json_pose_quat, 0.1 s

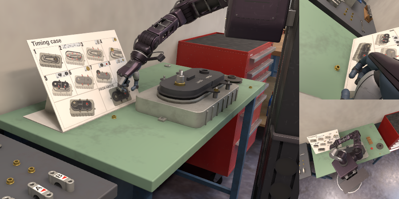R 433 -13 78, -1 0 -100, 51 86 0, 13, tips 14 21 91, 14 57 91, 5 37 62, -8 33 55, -18 32 50. Base. Camera 63 1064 455, 24 -91 -33, -96 -28 7
{"arm": {"position": [0.433, -0.013, 0.078], "rotation": [0.003, -0.263, -0.965, 0.001], "gripper": 0.013, "thumb": [0.014, 0.021, 0.091], "index": [0.014, 0.057, 0.091], "middle": [0.005, 0.037, 0.062], "ring": [-0.008, 0.033, 0.055], "little": [-0.018, 0.032, 0.050]}, "base": [0.000, 0.000, 0.000]}

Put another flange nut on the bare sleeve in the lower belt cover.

{"arm": {"position": [0.449, 0.034, 0.051], "rotation": [-0.002, -0.265, -0.964, -0.002], "thumb": [0.013, 0.022, 0.091], "ring": [-0.008, 0.034, 0.055], "little": [-0.017, 0.032, 0.050]}}
